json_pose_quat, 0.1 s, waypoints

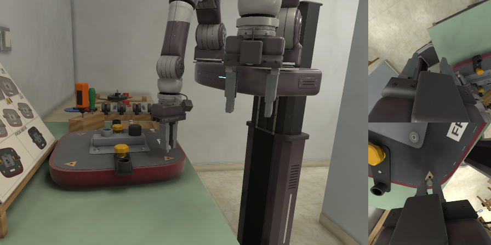R 329 79 903, 0 0 -100, -93 -38 0, 17. L 298 405 1073, 0 0 -100, 70 -71 0, 58. Base. Camera 606 806 1156, -40 -89 -23, -92 40 4
{"right": {"position": [0.329, 0.079, 0.903], "rotation": [0.001, -0.829, 0.559, -0.001], "gripper": 0.017}, "left": {"position": [0.298, 0.405, 1.073], "rotation": [0.002, -0.925, -0.381, -0.001], "gripper": 0.058}, "base": [0.000, 0.000, 0.000]}

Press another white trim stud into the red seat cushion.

{"right": {"position": [0.328, 0.083, 0.889], "gripper": 0.000}, "left": {"position": [0.298, 0.404, 1.073], "rotation": [0.001, -0.923, -0.385, -0.001]}}
